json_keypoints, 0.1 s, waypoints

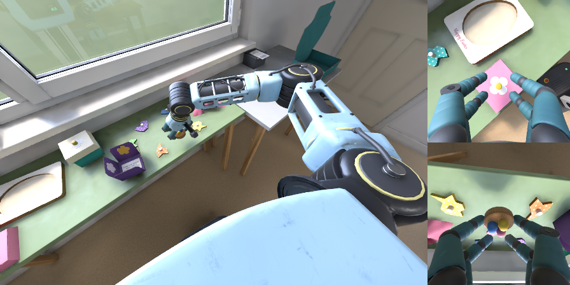R 520 -83 72, 38 12 -92, -31 95 0, 43, tips 19 -29 131, 19 30 131, -19 18 129, -19 -18 129. L 388 539 89, 37 -21 -90, -49 -87 0, 37, tips 19 26 131, 19 -27 131, -19 -27 131, -19 27 131. Base. Camera 116 -33 529, 50 -27 -82, -48 -88 0
{"right": {"points": [475.2, -97.6, 182.4, 530.0, -112.9, 72.1, 510.5, -52.9, 72.2], "thumb": [18.7, -29.2, 130.8], "index": [18.6, 30.0, 131.2], "middle": [-18.6, 18.3, 129.1], "ring": [-18.6, -17.9, 128.9]}, "left": {"points": [343.3, 564.2, 197.8, 373.8, 514.1, 89.4, 401.6, 563.5, 89.2], "thumb": [18.6, 26.4, 131.1], "index": [18.6, -26.5, 131.3], "middle": [-18.6, -26.7, 131.2], "ring": [-18.6, 26.7, 131.4]}, "base": [0.0, 0.0, 0.000]}

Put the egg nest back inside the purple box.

{"right": {"points": [473.5, -61.2, 239.2, 525.8, -69.4, 128.8, 510.6, -23.4, 128.8], "thumb": [18.7, -25.7, 130.8], "index": [18.6, 24.5, 130.2], "middle": [-18.6, 24.7, 130.5], "ring": [-18.6, -24.4, 130.4]}, "left": {"points": [343.6, 563.9, 197.6, 374.1, 513.7, 89.2, 401.8, 563.1, 89.0], "index": [18.6, -26.6, 131.2], "middle": [-18.6, -26.8, 131.2], "ring": [-18.6, 26.8, 131.4]}, "base": [-0.1, 0.2, 0.000]}
